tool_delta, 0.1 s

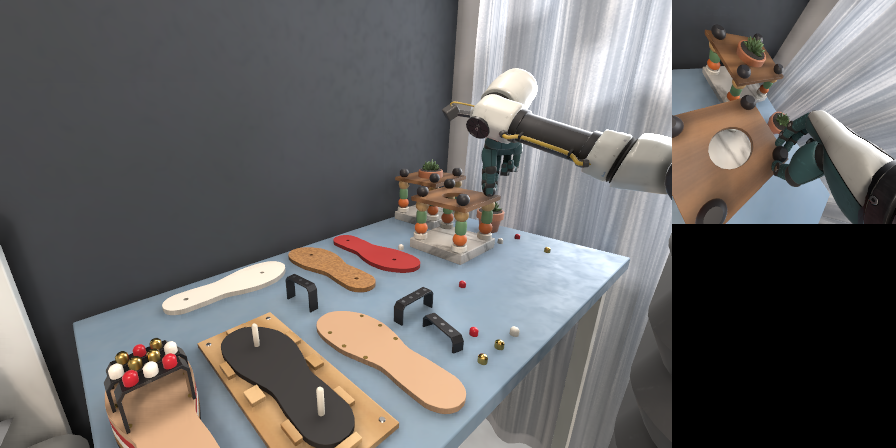R 337 201 776, 0 100 -1, 39 1 92, 21, tips 15 28 124, 24 63 126, 6 64 125, -10 40 66, -21 39 59. Base. Camera 346, -1 33 94, 100 4 0

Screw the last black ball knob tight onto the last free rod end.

R500499500500500500483t502525492i498487496m500489495r500500498l500500498 B500500500
